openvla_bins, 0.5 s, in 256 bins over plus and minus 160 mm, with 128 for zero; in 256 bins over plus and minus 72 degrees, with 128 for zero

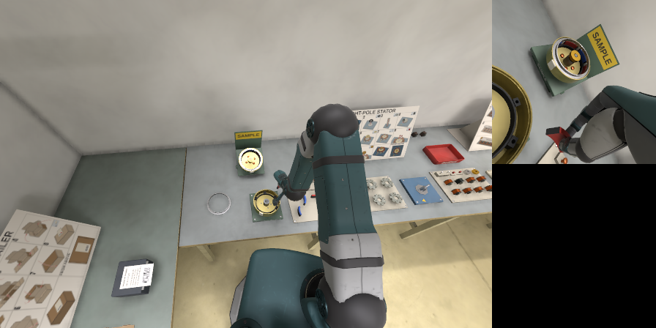R 173 97 967, 23 40 89, -37 -81 46, 0, tips 15 37 124, 16 56 125, 7 45 63. Base. Head 14 55. Camera 1758, 0 -57 -82

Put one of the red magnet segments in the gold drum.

57 148 122 129 116 111 1 128 128 128 128 128 128 128 128 128 128 128 128 128 128
